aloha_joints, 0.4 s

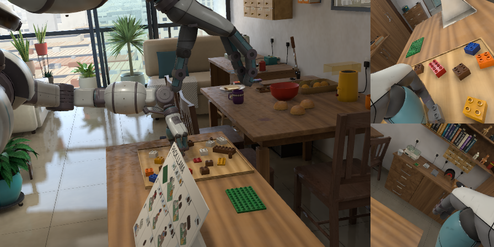R joints 19 123 23 118 104 -60 42, 600 -349 510, 0 0 -100, 100 0 0, 119, tips 21 -14 152, 30 130 154, 6 130 155. L joints 57 67 -40 87 106 -69 -67, 653 471 33, 0 -1 -100, -33 94 -1, 11, tips 21 -36 153, 23 -82 155, 9 -53 89. Torso joints 484. Base. Camera 391 -1149 684, 17 94 -30, 98 -21 -7
[1.000, 1.175, -0.706, 1.518, 1.848, -1.198, -1.164, 0.10, 0.021, -0.036, 0.153, 0.023, -0.082, 0.155, 0.009, -0.053, 0.089, 0.327, 2.151, 0.399, 2.062, 1.807, -1.040, 0.741, 1.00, 0.021, -0.014, 0.152, 0.030, 0.130, 0.154, 0.006, 0.130, 0.155, 0.484, 0.000, 0.000, 0.000]

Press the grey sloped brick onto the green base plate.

[1.006, 1.181, -0.701, 1.531, 1.847, -1.203, -1.146, 0.00, 0.023, -0.054, 0.148, 0.026, -0.063, 0.149, 0.009, -0.054, 0.084, 0.328, 2.150, 0.398, 2.063, 1.807, -1.040, 0.741, 1.00, 0.021, -0.014, 0.152, 0.030, 0.130, 0.154, 0.006, 0.130, 0.155, 0.484, 0.000, 0.000, 0.000]
